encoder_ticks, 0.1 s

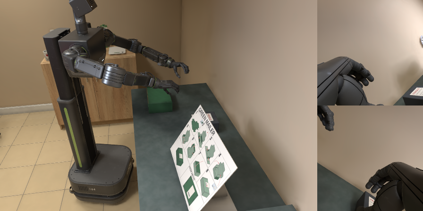R joints 91 36 -119 111 2 -55 114, 580 -64 952, 44 21 -87, 87 14 47, 33, tips 13 17 104, 17 62 105, 3 63 105, -10 62 102, -23 65 92. L joints 47 49 -63 93 -33 0 118, 623 123 980, 44 -64 -63, -71 19 -68, 43, tips 13 -11 104, 17 -67 106, 3 -67 105, -10 -68 102, -23 -70 92. Torso joints 742. Base. Camera 682 -1346 1662, -13 84 -53, 99 13 -3
3087,2463,695,3317,2070,1426,3344,33,13,17,104,17,62,105,3,63,105,-10,62,102,-23,65,92,2588,2606,1333,3110,1674,2049,3389,43,13,-11,104,17,-67,106,3,-67,105,-10,-68,102,-23,-70,92,742,0,0,2048

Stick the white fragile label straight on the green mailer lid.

3000,2525,695,3240,1841,1454,3413,35,13,16,104,17,61,105,3,63,105,-10,61,102,-23,62,92,2588,2606,1334,3109,1673,2049,3389,43,13,-12,104,17,-67,106,3,-67,105,-10,-68,102,-23,-70,92,742,0,0,2048
